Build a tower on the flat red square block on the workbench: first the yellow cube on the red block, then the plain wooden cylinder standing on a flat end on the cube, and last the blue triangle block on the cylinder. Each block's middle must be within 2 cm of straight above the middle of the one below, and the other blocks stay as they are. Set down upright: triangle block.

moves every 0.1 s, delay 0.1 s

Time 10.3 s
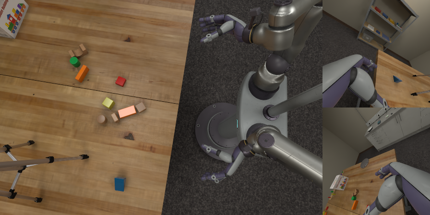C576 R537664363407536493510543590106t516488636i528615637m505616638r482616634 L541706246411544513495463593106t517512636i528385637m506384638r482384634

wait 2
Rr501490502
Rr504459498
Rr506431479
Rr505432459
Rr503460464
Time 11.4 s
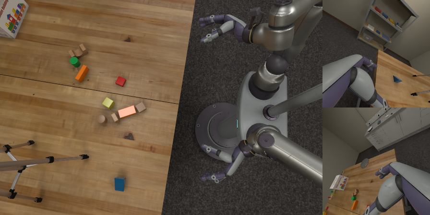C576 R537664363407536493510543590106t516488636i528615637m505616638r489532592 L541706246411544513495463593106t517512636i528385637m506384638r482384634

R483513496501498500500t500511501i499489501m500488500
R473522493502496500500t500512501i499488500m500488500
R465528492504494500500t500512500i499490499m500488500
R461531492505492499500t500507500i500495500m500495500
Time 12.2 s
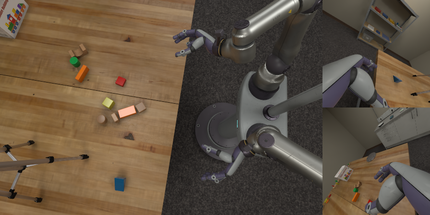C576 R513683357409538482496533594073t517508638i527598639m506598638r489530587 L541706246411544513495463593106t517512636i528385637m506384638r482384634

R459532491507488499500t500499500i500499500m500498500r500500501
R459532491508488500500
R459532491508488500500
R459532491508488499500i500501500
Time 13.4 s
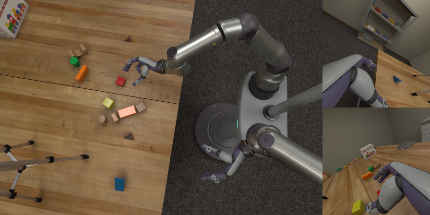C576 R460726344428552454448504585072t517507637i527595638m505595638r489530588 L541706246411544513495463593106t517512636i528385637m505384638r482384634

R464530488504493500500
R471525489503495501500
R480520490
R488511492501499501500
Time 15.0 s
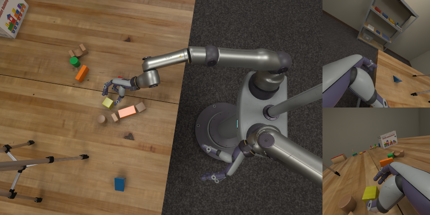C576 R432750324445558440425498566058t517515637i526590638m505589637r489530586 L541706246411544513495463593106t517512636i528385637m505384638r482384634

R496514494t500502500i500498500m500498500
R498508498t501514499i499492500m500493499r500500497
Rt500502500i500497501m500499500r500501500
hold
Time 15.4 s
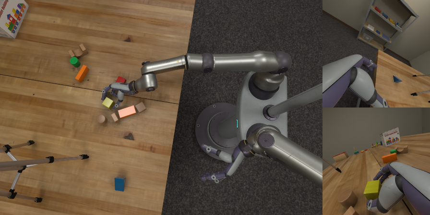C576 R430756322446558439424497565052t517518637i526587638m506586638r489530587 L541706246411544513495463593106t517512636i528385637m506384638r482384634

Rt499494500i500502500
Rt500504500i500495500m500496500r500500501
Rt500511500i499489500m500489500
Rt500501500i500499500m500498500
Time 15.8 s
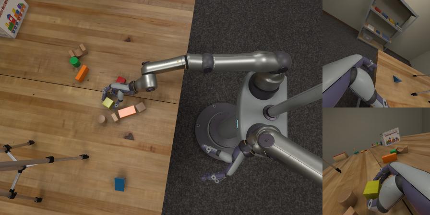C576 R430755322446558439424497565051t517518637i526585638m506586638r489531588 L541706246411544513495463593106t517512636i528385637m505384638r482384634

Rt500505499i500498499m500498499r500499498
Rt501511498i500496499m500496498r500498495
Rt501516497i499492499m500493498
R500496500m500493498r500499495
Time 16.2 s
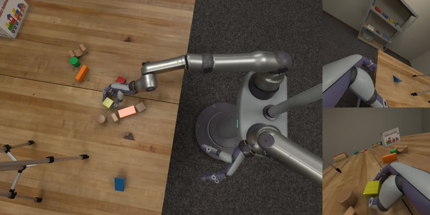C576 R430755322446558439424497565041t517523637i525580638m505582637r489529585 L541706246411544513495463593106t517512636i528385637m505384638r482384634

R500487501t501515497i499491498m500491498r500499495
R502478506500502500500r500499495
R509475519500506500500r500499495
R515479530500509499500t501516497r500499495
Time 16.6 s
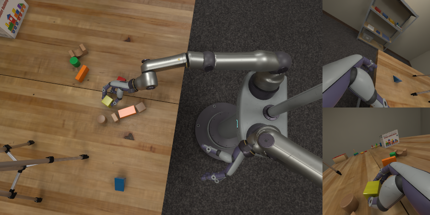C576 R430749324444558440426497567040t517523637i525579638m505580638r489528579 L541706246411544513495463593106t517512636i528385637m506384638r482384634

R518485536500513499500r500499495
R519492537501516499500r500500495
R519494537501516500500
R518498536501515500500r500501497
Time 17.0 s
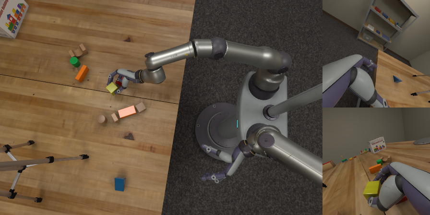C576 R438743340434558452440498580040t517523637i525579638m506580638r489528573 L541706246411544513495463593106t517512636i528385637m506384638r482384634

R515503529501512499500
R511508522501508499500
R506513514500504499500
R503513506
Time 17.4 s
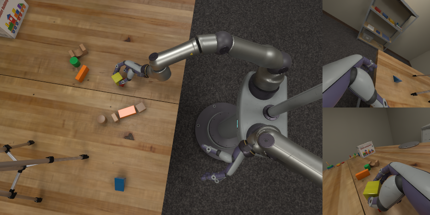C576 R443745352427558463453497588040t517523637i525579638m506580638r489528571 L541706246411544513495463593106t517512636i528385637m506384638r482384634

hold
R501502500
hold
hold
R500501500
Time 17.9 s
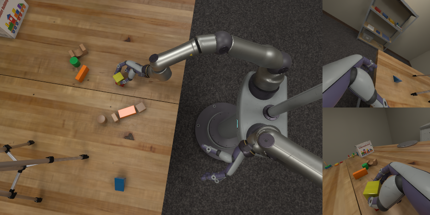C576 R444748353428558463453498588040t517523637i525579638m506580638r489528571 L541706246411544513495463593106t517512636i528385637m505384638r482384634

R500502500
R501504501
R501504501
R500504500
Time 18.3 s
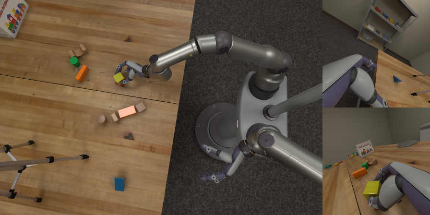C576 R444749353428558463453498588040t517523637i525579638m506580638r489528571 L541706246411544513495463593106t517512636i528385637m506384638r482384634

R500504499
R500503500
R500503500
R500504500t500511498i500495499m500495499
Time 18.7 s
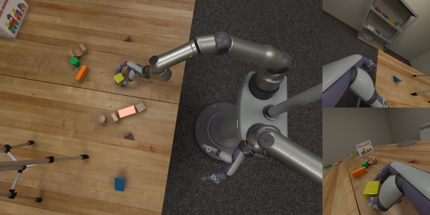C576 R444750353427558463453498588040t517523637i525579638m505580638r489528571 L541706246411544513495463593106t517512636i528385637m506384638r482384634

Rt500503500i500499500m500499500
Rt500499500i500501500m500501500
Rt499499500i500501500m500502500
R500502500t499498500i500502500m500502500
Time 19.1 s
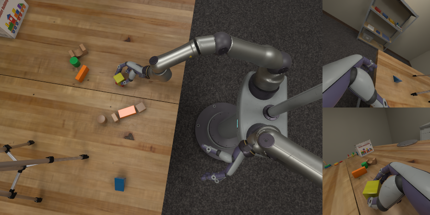C576 R444751353428558463453498588043t517522637i525581638m505582638r489528571 L541706246411544513495463593106t517512636i528385637m505384638r482384634

Rt500498500i500502500m500502500
Rt500493500i501507500m500506500r500500505
Rt500492500i501508500m500507500r500501510
Rr500501512
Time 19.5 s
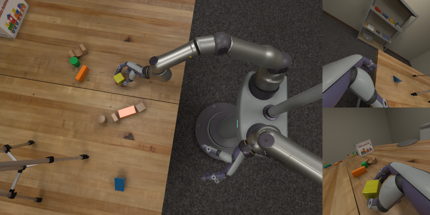C576 R444751353428558463453498588052t517517637i526586638m506586638r489528573 L541706246411544513495463593106t517512636i528385637m505384638r482384634

Rr500502510
Rr500502507
Rr500501505
hold
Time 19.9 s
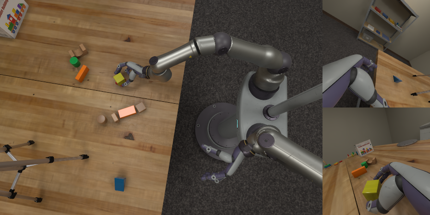C576 R444751353428558463453498588061t517513637i526590638m505590638r489530586 L541706246411544513495463593106t517512636i528385637m505384638r482384634

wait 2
Lr500503501
Lr502521501
Lr505562488
Lr506571470
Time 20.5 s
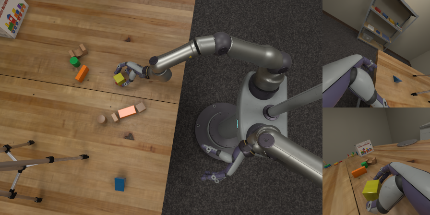C576 R444751353428558463453498588061t517512637i526590638m506590638r489530588 L541706246411544513495463593106t517512636i528385637m506384638r484398635

Lr504555458
Lr502527466
hold
Lr500504492
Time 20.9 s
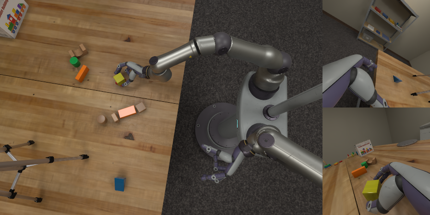C576 R444751353428558463453498588061t517512637i526590638m506590638r489530588 L541706246411544513495463593106t516512636i528385637m506384638r489467594

R502497501 L496501501t500496501i500504501m500504500
R508488505 L484504506499502500500t500491501i499509501m500509500
R515479511 L471508511498504499500t500489501i499513500m500512500
R525475518 L460510514497506498500t500487500i499511500m500512500
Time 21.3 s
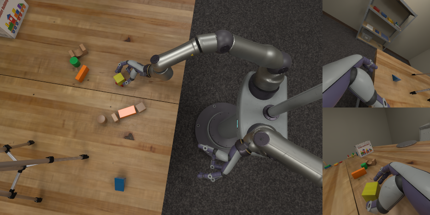C576 R447748355427558463453498588061t517512637i526590638m505590638r489530588 L536707248411544514497464593098t517506637i528392638m506391638r489469589

R534475523 L452512517496509498500t500489500i499510500m500512500
R537478526 L450512518496510498500t500495500i500502500m500503500r500500499
R539480528 L450513518495511498500i500499500m500501500
R540482528 L450512518495512498500t500497500i500503500m500503500
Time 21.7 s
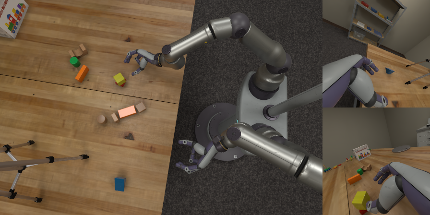C576 R461737365427558463453497588061t517512637i526590638m506590638r489530588 L515713255416548523508469595077t517495637i527402638m506401638r489469588

R540483528 L449512518494513497500i500504500
R539484528 L450512517494513497500
R540484529 L450512518494514498500t500494500m500504500
R540485529 L450511518494514498500t501481499i499508500m500510499r500502496
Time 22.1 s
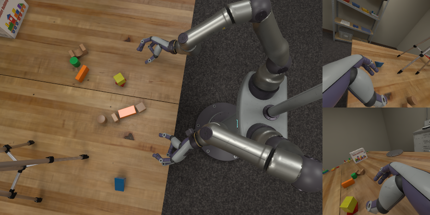C576 R479729377427558463453497588061t517512637i526590638m505590638r489530588 L494719264424554535526476594071t517492637i527405638m505405638r489469588

R540484529 L449512518494514497500t500501500i500501500m500499500r500500501
R540484528 L448512517494513497500m500497500r500500501
R540484528 L448512518494513498500
R540484529 L449512518495513498500
